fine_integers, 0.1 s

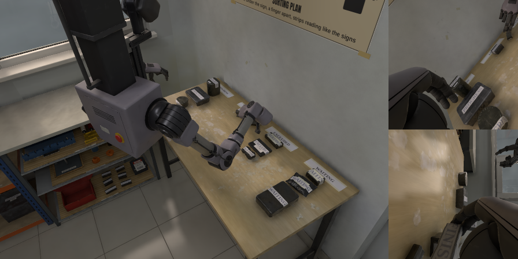R 626 -215 74, 72 20 -66, -21 98 8, 69, tips 14 5 124, 25 91 125, 5 88 125, -12 43 56, -28 40 51. L 498 309 225, 31 -3 -95, -75 61 -26, 58, tips 15 -10 125, 24 -83 125, 5 -83 125, -11 -40 66, -27 -37 60. Base. Camera -483 -772 1075, 57 50 -66, 60 -80 -9
62565,-21495,7380,-2002,22932,1939,6909,1446,544,12446,2454,9108,12522,500,8797,12493,-1176,4265,5561,-2767,3983,5120,49848,30917,22493,-12569,25744,-2347,5773,1533,-1018,12457,2377,-8291,12521,500,-8291,12493,-1134,-4034,6560,-2701,-3748,5963,0,0,0

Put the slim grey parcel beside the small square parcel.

63143,-19065,7329,-449,25051,2290,5413,1591,2030,12429,2357,8249,12553,500,8272,12434,-1158,4232,5615,-2735,3954,5163,49886,31005,22537,-12564,25742,-2346,5758,1541,-1001,12456,2394,-8323,12519,500,-8296,12489,-1137,-4034,6501,-2703,-3747,5971,7,5,1
